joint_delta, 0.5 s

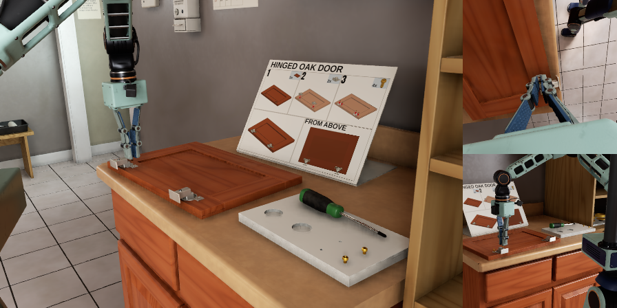R joints -25 50 54 94 -46 61 -24, 295 459 65, 1 -2 -100, -89 -45 -1, 8. Torso joints 406. Base. Camera 319 -657 378, 20 93 -29, 98 -22 -3

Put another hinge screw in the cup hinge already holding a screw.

R497509491499493491501492 B500500500
